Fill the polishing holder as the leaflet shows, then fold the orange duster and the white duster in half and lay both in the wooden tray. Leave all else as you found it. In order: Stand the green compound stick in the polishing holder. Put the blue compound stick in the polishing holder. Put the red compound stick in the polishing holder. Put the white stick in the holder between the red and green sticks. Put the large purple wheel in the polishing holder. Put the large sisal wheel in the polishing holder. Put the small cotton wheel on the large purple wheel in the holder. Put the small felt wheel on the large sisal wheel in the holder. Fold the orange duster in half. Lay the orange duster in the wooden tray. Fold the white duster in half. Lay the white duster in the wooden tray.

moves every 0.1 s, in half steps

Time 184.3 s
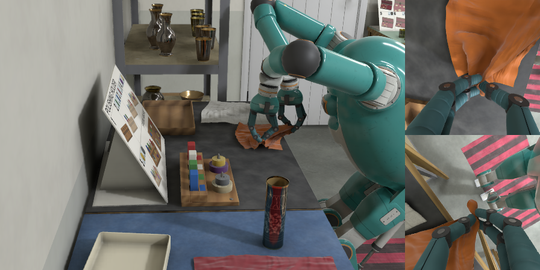C522 R581661665514599503590488459000t500499644i512512644m488509647e557566725 L546654620485599499599515504000t500518643i512508642m488508643e560572549

R497464500500504503500
R492454499498508504500 L496496495
R483456498499510506500 L494496492
R465468498501516507500e516478513 L489496483
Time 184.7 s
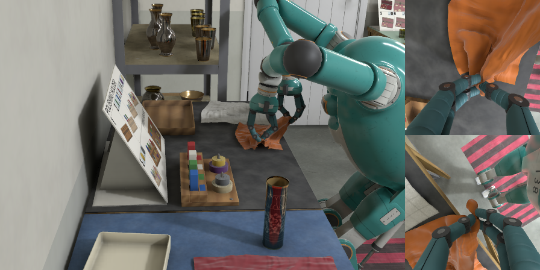C522 R578652664511599501588491453000t500499644i512512644m488509647e560561729 L545653619485599499599515504000t500518643i512508642m488508643e561572549

R452482498499520508500e513484510 L483498475
R449492497499522508500 L480500472
R449498497500522510500 L480502472
R452506498502522509500 L481502474
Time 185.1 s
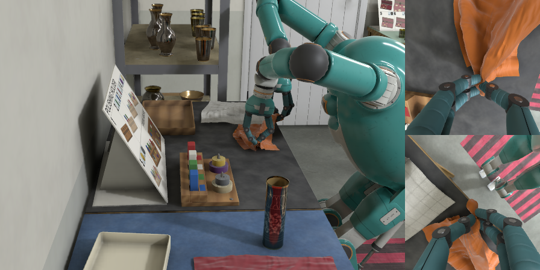C522 R567651664504600500579496439000t500499644i512512644m488509647e562559730 L541653613485599500599515504000t500518643i512508642m488508643e564573544

R456514500501522507500 L483504475
R463524499499520506500 L486506480
R472528500501516504500 L489506486
R477528500501514504500e492508486 L490504488
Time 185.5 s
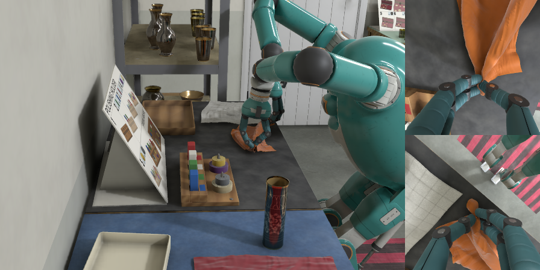C522 R559655663501600500570499429000t500499644i512512644m488509647e560561729 L538654610485599500599515504000t500518643i512508642m488508643e566574541

R481526502500512503500e494506489 L491504489
R491516502
R498508504500504500500
hold
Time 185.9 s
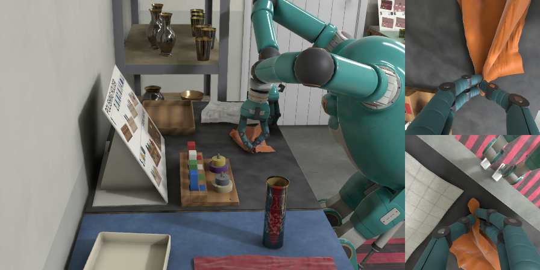C522 R557658663500600499567500425000t500500644i512512644m488509648e559562728 L537654609485599500599515504000t500518643i512508642m488508643e566575540

R501502502
L499502498499500498500
L494512499500500490500
L493520501501500482500t500479490i500514491m500514491
